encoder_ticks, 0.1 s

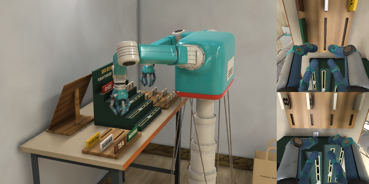R joints 71 55 -76 110 -99 80 113, 420 -210 939, 0 0 -100, -72 69 0, 33, tips 0 -23 123, 24 0 124, 0 23 124, -23 0 123. L joints 84 75 -103 122 -95 61 108, 372 315 932, 0 0 -100, 70 72 0, 34, tips 0 23 123, 23 0 123, 0 -24 123, -24 0 123. Torso joints 506. Base. Camera -454 2049 1618, 37 -88 -29, -92 -38 -1
2851,2677,1179,3301,927,2957,3338,33,0,-23,123,24,0,124,0,23,124,-23,0,123,3001,2906,881,3431,970,2739,3278,34,0,23,123,23,0,123,0,-24,123,-24,0,123,506,0,0,2048

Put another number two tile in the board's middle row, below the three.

2807,2716,1165,3327,893,2924,3323,33,0,-23,123,24,0,124,0,23,124,-24,0,122,2955,2982,858,3448,931,2702,3223,34,0,24,123,24,0,123,0,-24,123,-23,0,124,506,0,0,2048
